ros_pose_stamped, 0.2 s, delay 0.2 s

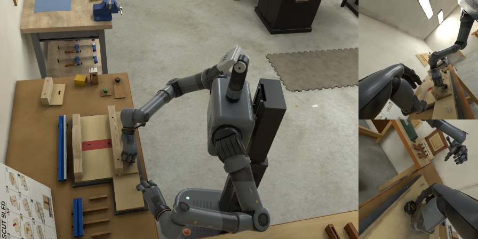R 501 81 58, 29 18 -94, -40 91 5, 18, tips 17 23 124, 26 70 125, 6 44 74, -13 40 66. L 371 342 206, 37 -55 -75, -43 61 -67, 42, tips 16 -18 124, 26 -76 125, 6 -76 125, -15 -75 121. Base. Camera 315 1115 1454, -3 -69 -72, -100 -4 8
right_pose: {position: {x: 0.5014, y: 0.0809, z: 0.0576}, orientation: {x: -0.199, y: 0.964, z: 0.061, w: 0.165}}
right_gripper: {position: 0.0176}
right_thumb: {thumb_x: 0.0168, thumb_y: 0.0228, thumb_z: 0.1235}
right_index: {index_x: 0.0256, index_y: 0.0701, index_z: 0.1251}
right_middle: {middle_x: 0.0056, middle_y: 0.0437, middle_z: 0.0743}
right_ring: {ring_x: -0.0131, ring_y: 0.0401, ring_z: 0.0663}
left_pose: {position: {x: 0.3710, y: 0.3424, z: 0.2060}, orientation: {x: -0.281, y: 0.891, z: -0.342, w: 0.102}}
left_gripper: {position: 0.0416}
left_thumb: {thumb_x: 0.0164, thumb_y: -0.0176, thumb_z: 0.1238}
left_index: {index_x: 0.0262, index_y: -0.0758, index_z: 0.1251}
left_middle: {middle_x: 0.0056, middle_y: -0.0756, middle_z: 0.1249}
left_ring: {ring_x: -0.0151, ring_y: -0.0754, ring_z: 0.1207}
base: {forward: 0.0000, left: 0.0000, turn_left: 0.000}

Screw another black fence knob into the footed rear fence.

right_pose: {position: {x: 0.4634, y: 0.0787, z: 0.0589}, orientation: {x: -0.198, y: 0.964, z: 0.062, w: 0.167}}
right_gripper: {position: 0.0172}
right_thumb: {thumb_x: 0.0166, thumb_y: 0.0225, thumb_z: 0.1235}
right_index: {index_x: 0.0254, index_y: 0.0692, index_z: 0.1249}
right_middle: {middle_x: 0.0056, middle_y: 0.0437, middle_z: 0.0736}
right_ring: {ring_x: -0.0131, ring_y: 0.0401, ring_z: 0.0659}
left_pose: {position: {x: 0.3693, y: 0.3418, z: 0.2070}, orientation: {x: -0.281, y: 0.891, z: -0.342, w: 0.103}}
left_gripper: {position: 0.0419}
left_thumb: {thumb_x: 0.0167, thumb_y: -0.0181, thumb_z: 0.1238}
left_index: {index_x: 0.0265, index_y: -0.0758, index_z: 0.1251}
left_ring: {ring_x: -0.0155, ring_y: -0.0754, ring_z: 0.1206}
base: {forward: 0.0001, left: 0.0000, turn_left: 0.000}
